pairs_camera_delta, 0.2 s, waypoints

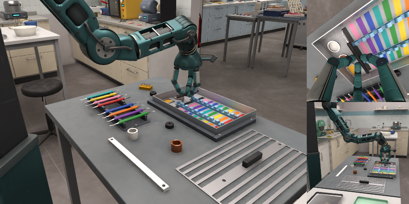R 121 -38 925, 1 91 41, -40 38 -83, 13, tips 0 -14 152, 14 8 153, -12 7 151. Base. Camera 402, -2 -91 -42

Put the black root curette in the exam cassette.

position x=-1 y=+7 z=+2 rotation rx=+0.1 ry=+0.1 rz=-0.2 grip=-13 thumb thumb_x=+0 thumb_y=+2 thumb_z=+0 index index_x=-5 index_y=-3 index_z=-2 middle middle_x=+1 middle_y=-1 middle_z=+0 | base forward=+0 left=+0 turn_left=+0.0
